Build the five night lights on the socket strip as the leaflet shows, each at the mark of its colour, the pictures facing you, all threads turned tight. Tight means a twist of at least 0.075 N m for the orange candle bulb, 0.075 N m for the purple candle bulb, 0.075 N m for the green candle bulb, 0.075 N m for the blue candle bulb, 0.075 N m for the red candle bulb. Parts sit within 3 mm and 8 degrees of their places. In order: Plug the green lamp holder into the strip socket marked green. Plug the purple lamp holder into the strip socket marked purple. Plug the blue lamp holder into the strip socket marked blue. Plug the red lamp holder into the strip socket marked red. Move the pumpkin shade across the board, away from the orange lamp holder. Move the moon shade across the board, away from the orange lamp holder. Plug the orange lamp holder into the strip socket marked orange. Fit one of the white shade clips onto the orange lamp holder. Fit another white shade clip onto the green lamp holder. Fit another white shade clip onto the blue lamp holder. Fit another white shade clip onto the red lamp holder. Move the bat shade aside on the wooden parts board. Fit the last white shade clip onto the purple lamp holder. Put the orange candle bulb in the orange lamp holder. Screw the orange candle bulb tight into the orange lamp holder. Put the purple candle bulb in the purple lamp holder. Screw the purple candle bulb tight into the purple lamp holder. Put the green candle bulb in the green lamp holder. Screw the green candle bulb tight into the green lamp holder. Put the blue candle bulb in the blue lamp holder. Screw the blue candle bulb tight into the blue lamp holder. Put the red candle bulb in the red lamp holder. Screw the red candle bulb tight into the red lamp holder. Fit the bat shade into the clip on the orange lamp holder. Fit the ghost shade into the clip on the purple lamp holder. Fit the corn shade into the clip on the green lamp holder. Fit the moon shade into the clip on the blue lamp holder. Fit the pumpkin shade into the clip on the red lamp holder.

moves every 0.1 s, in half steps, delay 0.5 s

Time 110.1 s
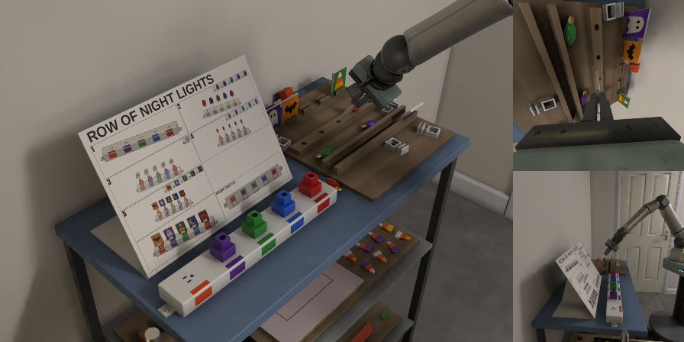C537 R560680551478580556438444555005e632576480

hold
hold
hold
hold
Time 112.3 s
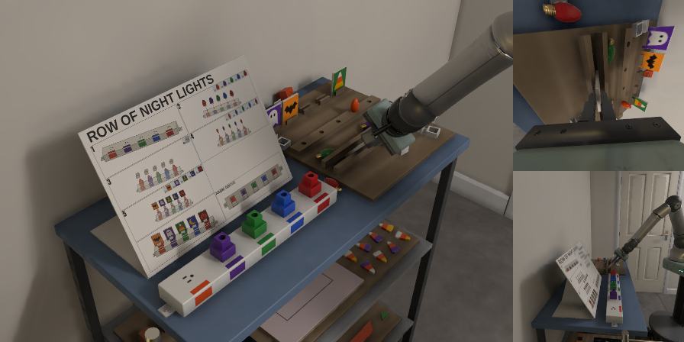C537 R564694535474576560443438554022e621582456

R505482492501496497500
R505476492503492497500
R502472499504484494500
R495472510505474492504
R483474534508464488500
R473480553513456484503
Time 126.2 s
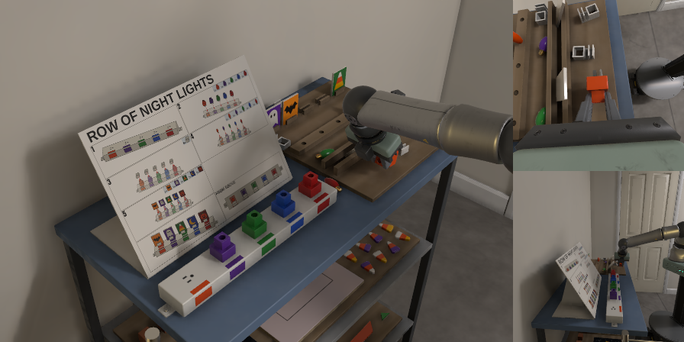C537 R570698519533586539571504430021e602619426

R456482513465512559500e533446586
R458492512462512556500
R459506510459510555500
R463516510458508551500
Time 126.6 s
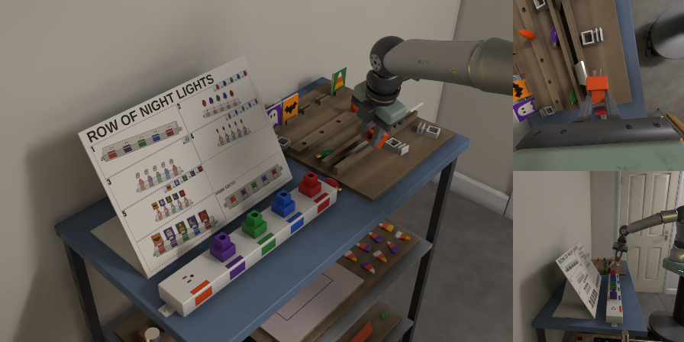C537 R562683521498597523560520422021e611597436

R471524507460506546500
R478530504467504536500
R486528503476502526500e475536546
R492522501485502517500e481530529
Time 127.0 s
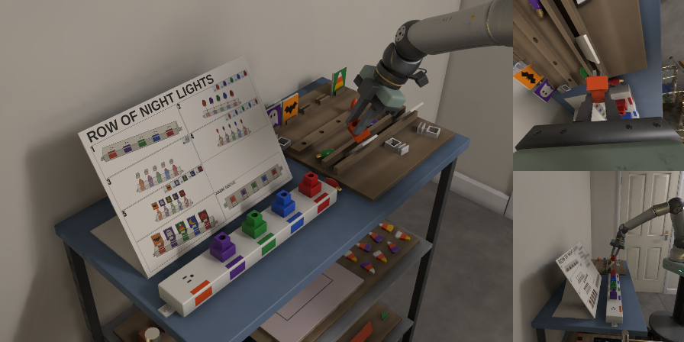C537 R551678524452588499539520410021e618585453

R496514500
R500506500498500501500
hold
hold
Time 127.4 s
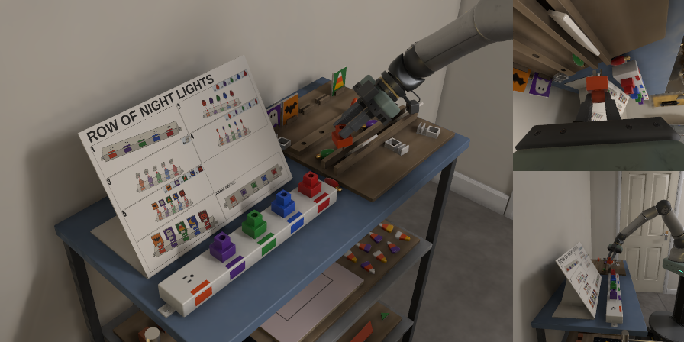C537 R545682526425564480529504405021e616589472

hold
R500504500
R500510500
R499518498
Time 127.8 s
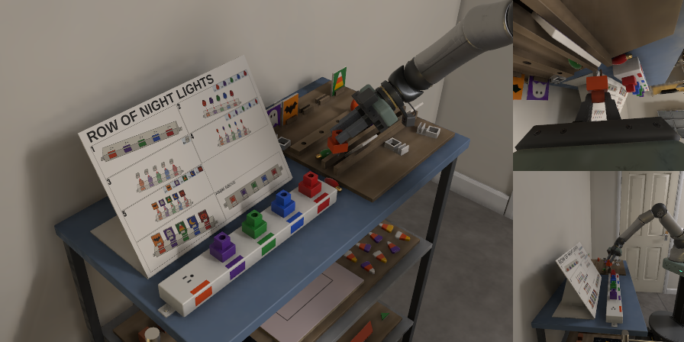C537 R543685526421556476529500404021e614593475

R501524497
R502526499
R500522500
R500514500
R500508500
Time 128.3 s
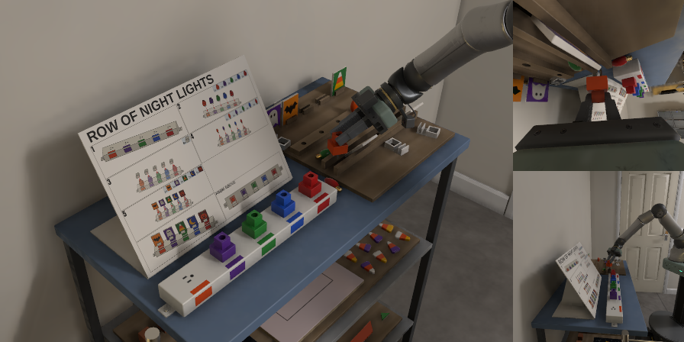C537 R543687526421557476529500404021e613593476

hold
hold
hold
R500500500501500502517
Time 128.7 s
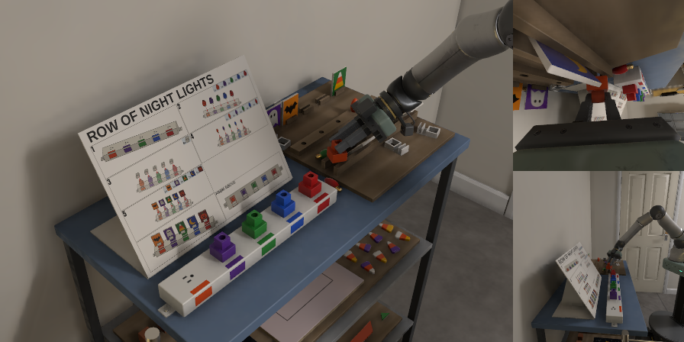C537 R543692526421557476529500404021e611596477

hold
hold
hold
R503496501
R505490502
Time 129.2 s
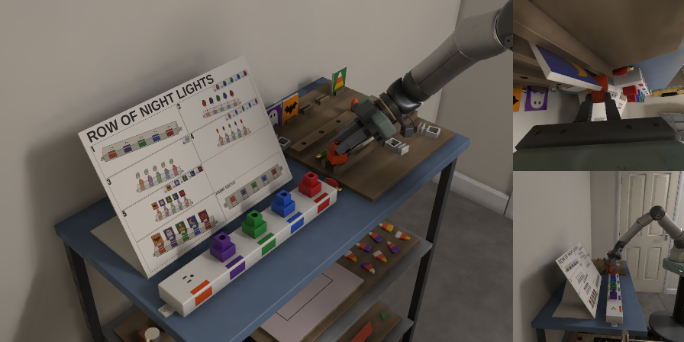C537 R544692526421556476529500404021e611597477

R510482503499502498500
R512474504499504498500
R514468503499512496500
R514468503498524490500
R510474503499536487500
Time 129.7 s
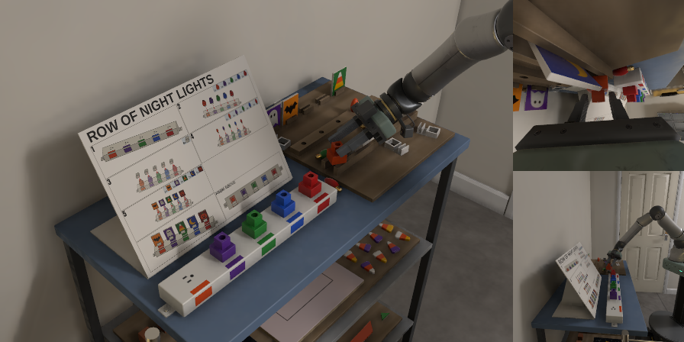C537 R544692526421556476529500404038e611597477

R504484500499548486500
R499492498498558484500e523468427
R497496493499562486500
R495498493502562489500
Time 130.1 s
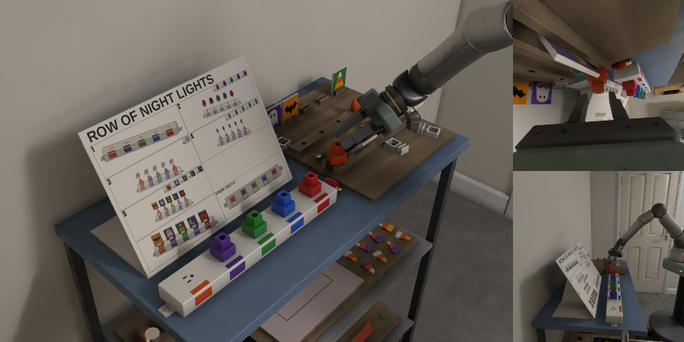C537 R546687526421557480524499403038e614592475

R495500493503564492500
R495500493505564496500
R496500491506564500500
R497500493508564503500
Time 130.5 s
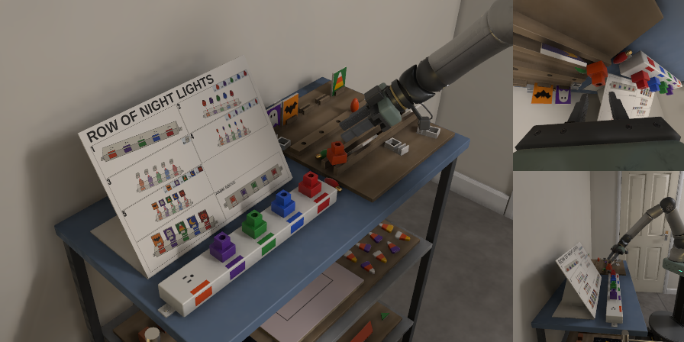C537 R548683527425566506489497401038e620583463

R497500493511562506500
R498502494512558508500
R498504494512552508500
R499506498511540506500
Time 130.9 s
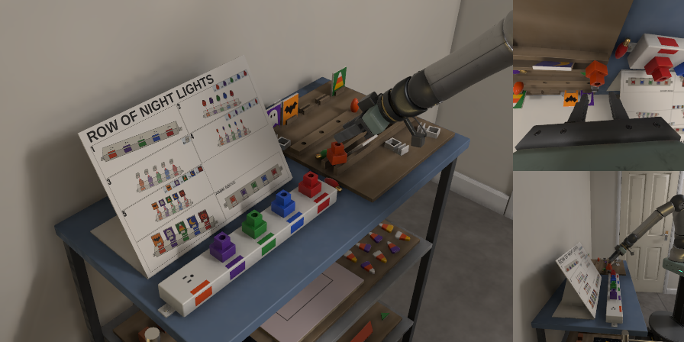C537 R547682525438569536450499414038e622582447

R500506500508526505500
R501504502505514502500
R499502503503506501500
hold
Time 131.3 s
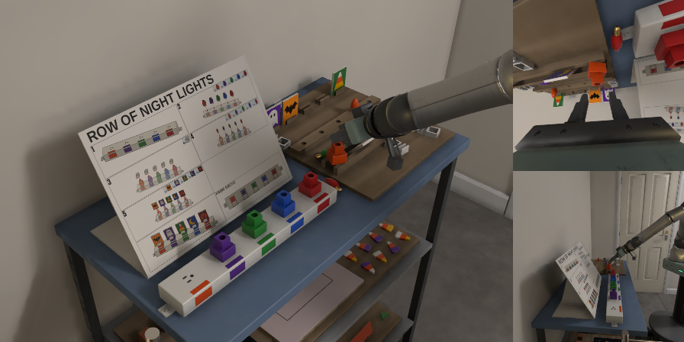C537 R547682524462564567413501451038e617593428

hold
hold
hold
R499508503
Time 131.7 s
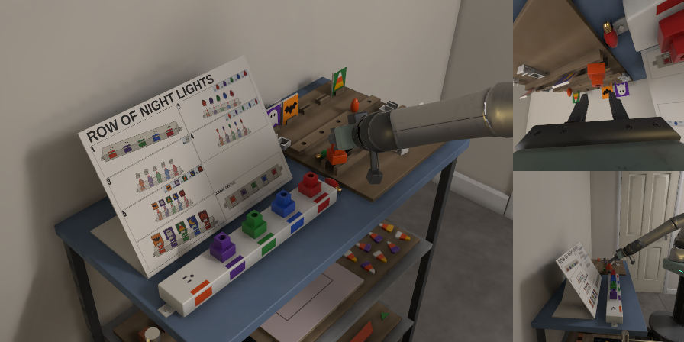C537 R546683523476558578404500471038e613602421

R498516507502500499500
R495524510
R496528512501502497500
R497528514
R497526514
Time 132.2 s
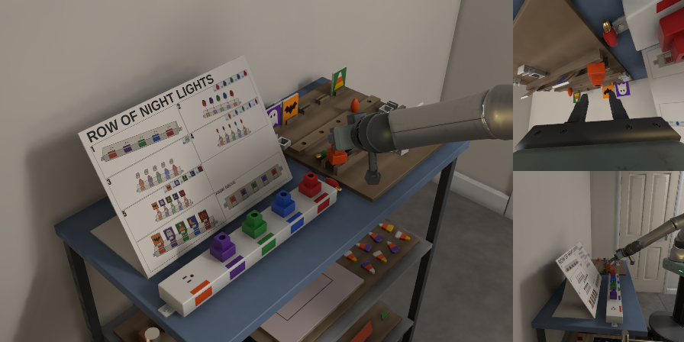C537 R546683524476558578404499472038e613602421

R497518510
R500510504
R500504500
hold
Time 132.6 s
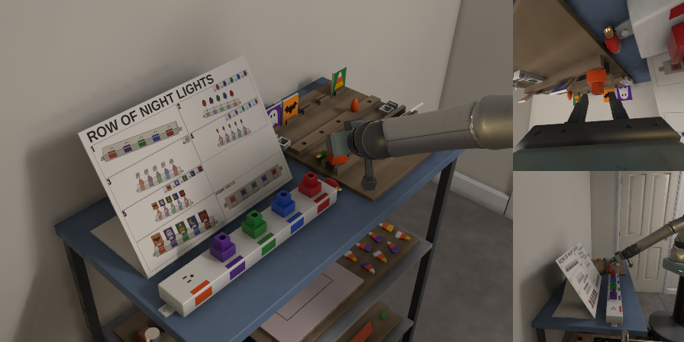C537 R546689526478557579404501473038e610607422

R500500500500500500476
R500500500
hold
hold
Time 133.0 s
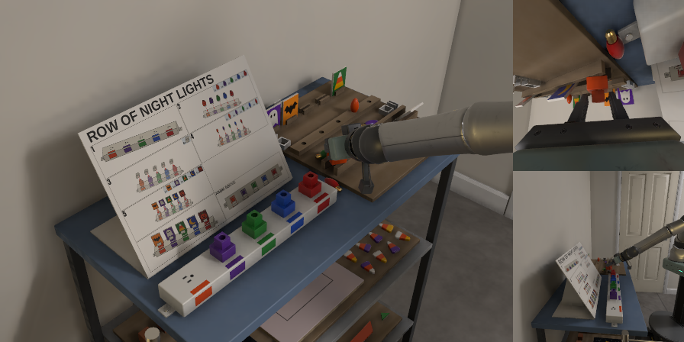C537 R545692528478557579404501473038e607610423

hold
R500500500500500500491
hold
hold
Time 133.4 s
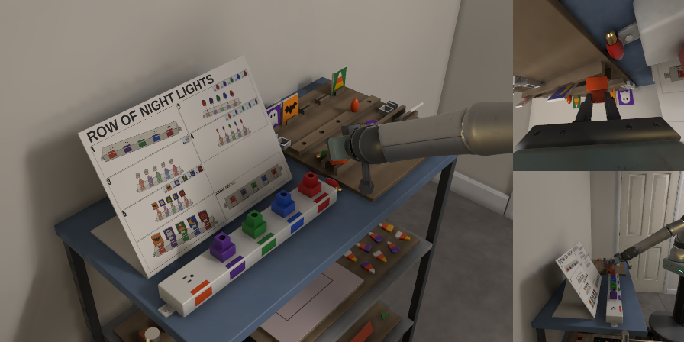C537 R545692528478557579404501473021e607610423

R500492500
R499482498499502503500
R497472497497504508500
R493464492491506514500
R488460485482512526500
R482462481478520537500
R475470473472524543500
R472480468466526545500
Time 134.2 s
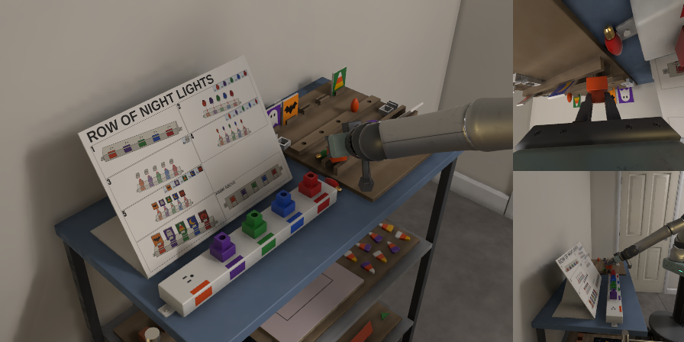C537 R545691528478557579404500473021e608609423

R469484465462530547500
R466486462462532547500
R464486458462532545500
R464488456458532542500
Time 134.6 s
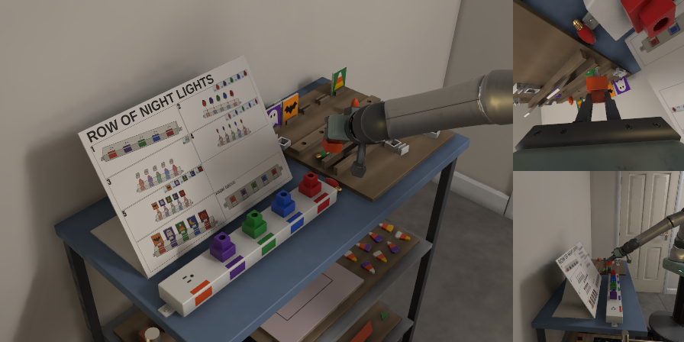C537 R542682524473563573404475487021e613599427

R462490457458534540500
R459492456457534538500
R458492452455536534500
R460492451455536533500
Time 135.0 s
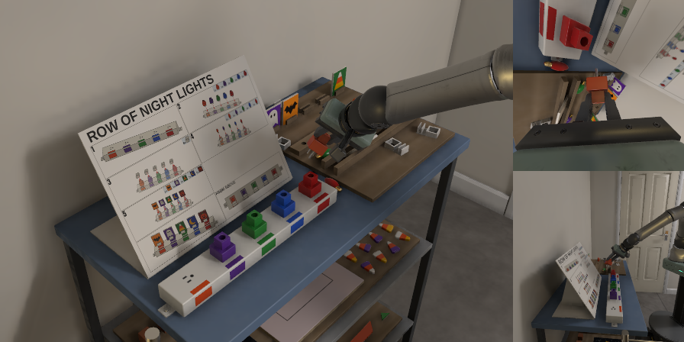C537 R536679517466570563417446515021e617592432

R459494449454536531500e499498513
R457494450451538530500e496502512
R457496450450538526500e492504514
R457498450451538523500e491504514
